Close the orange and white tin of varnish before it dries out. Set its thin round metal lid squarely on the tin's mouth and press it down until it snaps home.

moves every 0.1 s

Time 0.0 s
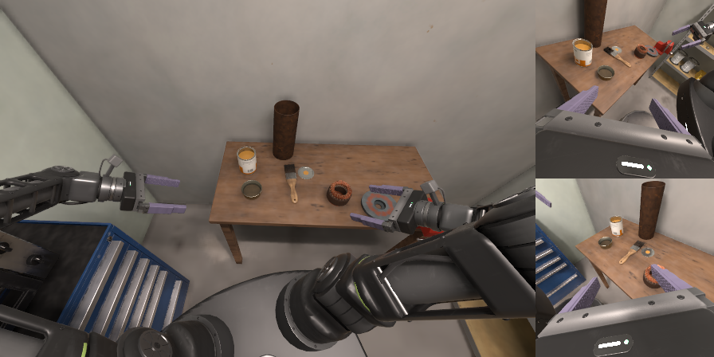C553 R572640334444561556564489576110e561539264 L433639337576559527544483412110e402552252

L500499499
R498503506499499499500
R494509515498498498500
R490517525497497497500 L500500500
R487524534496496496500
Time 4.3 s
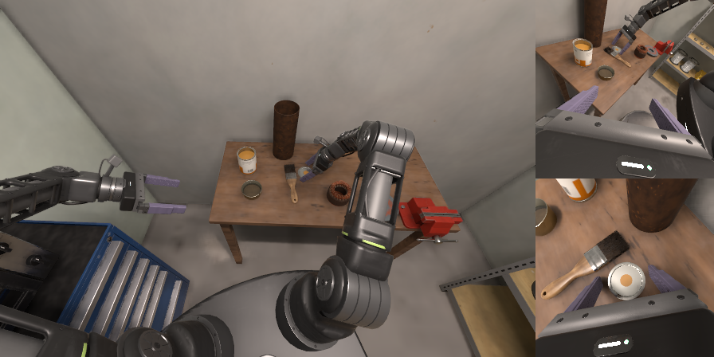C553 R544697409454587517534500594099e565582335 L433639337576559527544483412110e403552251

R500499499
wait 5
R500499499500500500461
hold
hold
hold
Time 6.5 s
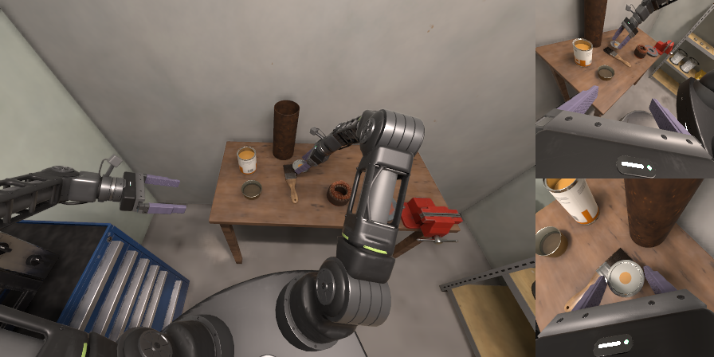C553 R536683409456587522545500589081e560569328 L433639337576559526544483412110e403552251

R469460492500515500500
R467470486500516500500
R465483481500517500500
R463492479500518500500
R460496486499519500500
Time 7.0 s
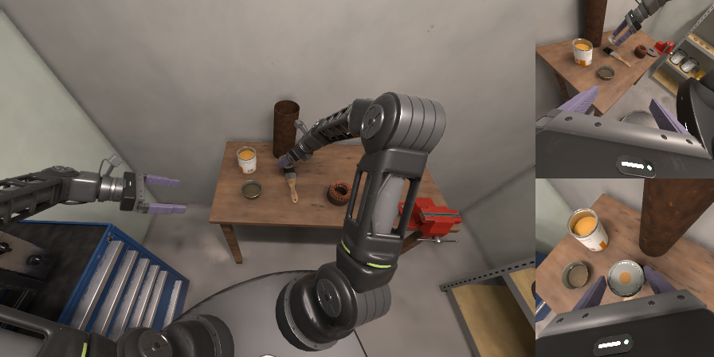C553 R518669402465587535571500571081e551553315 L433639337576559526544483412110e403552252

R457495497499518500500
R455493511500516499500
R456490521500515499500
R462489522500512500500
R470490518501509500500
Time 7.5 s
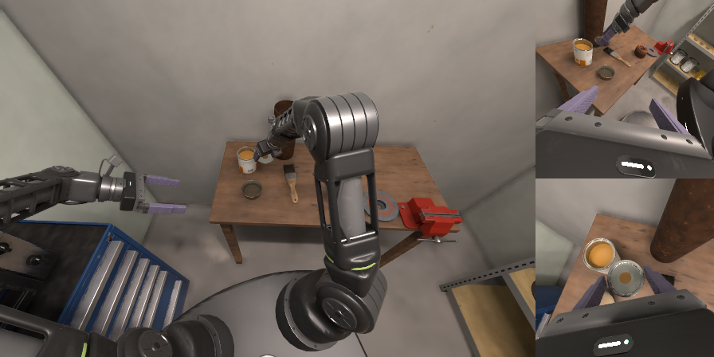C553 R495665408477588543588500547081e525553314 L433639337576559527544483412110e403552251

R480493512501506500500
R488496508501504500500
R495498504
hold
R501499499500500501500
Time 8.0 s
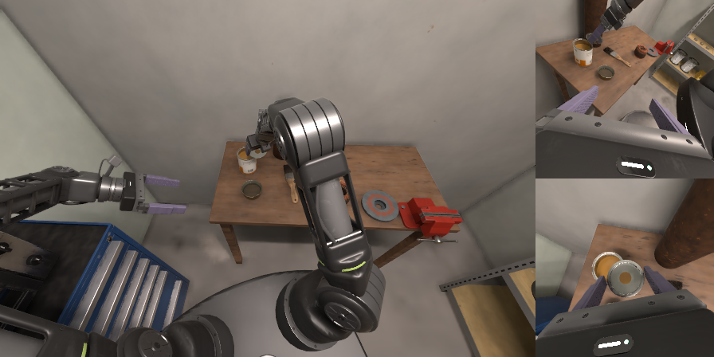C553 R488664412481587545591499541081e517556313 L433639337576559527544483412110e403552251

hold
hold
R487501504
R473503509
R471504509
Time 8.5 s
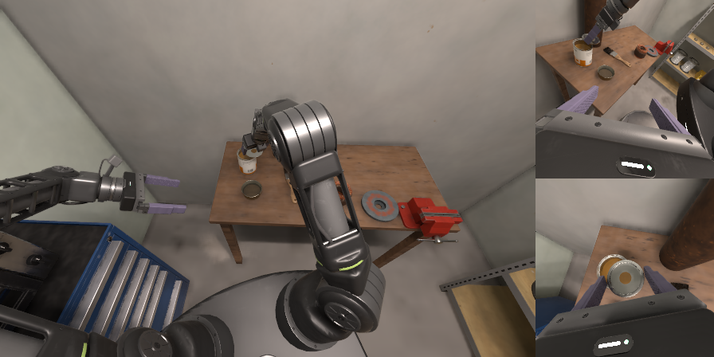C553 R482664414480587545591500541081e512558314 L433639337576559527544483412110e403552251

R477504507500500500500
R486505504
R493507502
R498507501
R500506500
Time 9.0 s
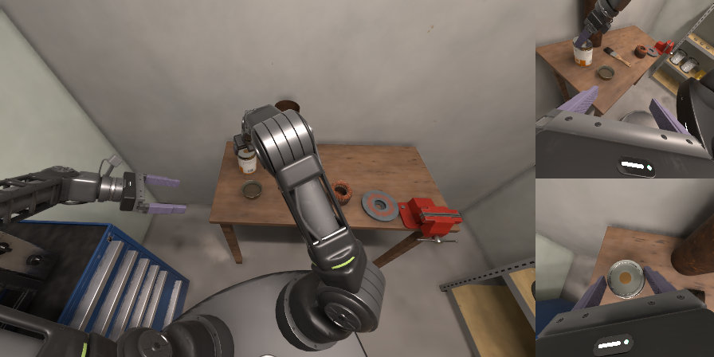C553 R475668416480587544591500541081e507564316 L433639337576559527544483412110e403552251

R501506499
R502506499500500500512
hold
R502503499
hold
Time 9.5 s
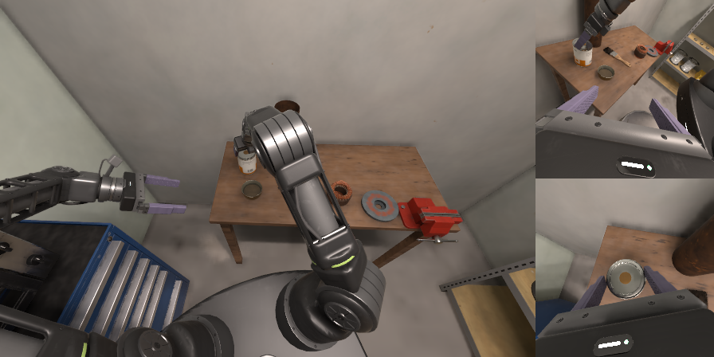C553 R475670416480587545591500541085e507564317 L433639337576559527544483412110e403552252

hold
hold
R500497500
R499493502
R499489504
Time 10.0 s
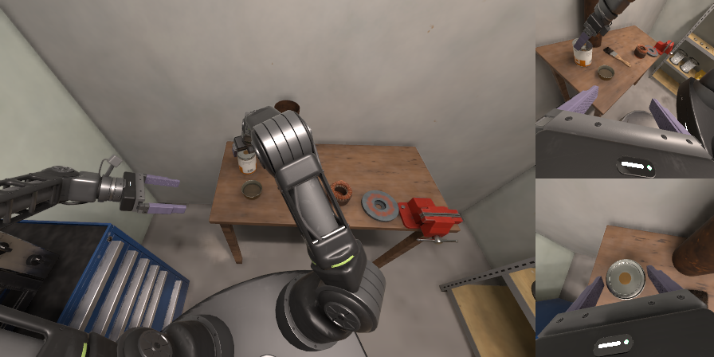C553 R475669417480587544591500541093e507564317 L433639337576559527544483412110e403552251

R500491503
hold
hold
R500500500500500500460
R500500499500500500460
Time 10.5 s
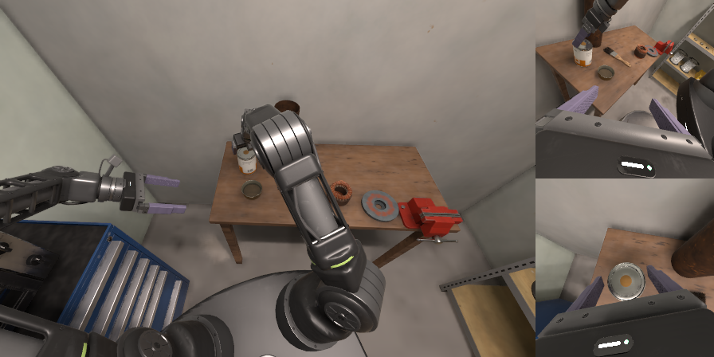C553 R475668418480587544591500541093e506565317 L433639337576559527544483412110e403552251

R501499499500500500460
hold
R501499500500500500460
hold
hold
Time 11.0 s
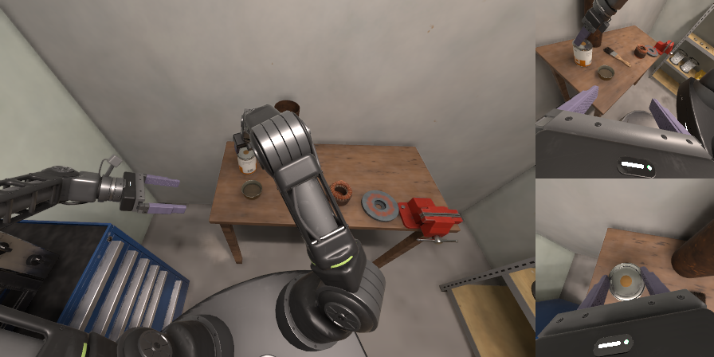C553 R475668418480588544591500541063e506565317 L433639337576559527544483412110e403552251

R501499499
hold
hold
hold
hold
